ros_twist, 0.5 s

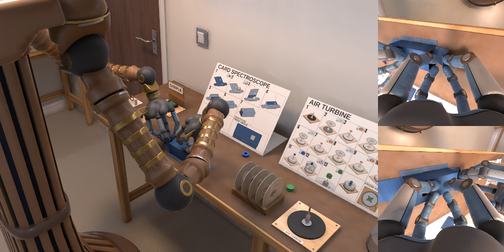R 503 -170 77, -3 58 -82, 66 63 42, 20, tips 0 -19 178, 21 0 179, 0 20 179, -21 1 179. L 498 -53 53, 2 -42 -91, -75 60 -30, 21, tips 0 20 178, 20 0 179, 0 -21 179, -21 -1 178. Base. Camera -346 -1121 978, 57 62 -54, 74 -68 -1

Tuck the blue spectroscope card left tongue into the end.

right_twist: {linear: {x: 0.000, y: 0.000, z: 0.000}, angular: {x: 0.00, y: 0.00, z: 0.00}}
right_gripper: {position: 0.038}
right_thumb: {thumb_x: 0.000, thumb_y: 0.002, thumb_z: -0.001}
right_index: {index_x: 0.000, index_y: 0.000, index_z: 0.000}
right_middle: {middle_x: 0.000, middle_y: 0.000, middle_z: 0.000}
right_ring: {ring_x: 0.002, ring_y: -0.004, ring_z: -0.002}
left_twist: {linear: {x: 0.002, y: -0.041, z: 0.034}, angular: {x: -0.02, y: -0.01, z: 0.00}}
left_gripper: {position: 0.023}
left_thumb: {thumb_x: 0.000, thumb_y: 0.000, thumb_z: 0.000}
left_index: {index_x: 0.000, index_y: 0.000, index_z: 0.000}
left_middle: {middle_x: 0.000, middle_y: 0.000, middle_z: 0.000}
left_ring: {ring_x: -0.001, ring_y: 0.003, ring_z: 0.000}
cmd_vel: {linear: {x: 0.000, y: 0.000}, angular: {z: 0.000}}
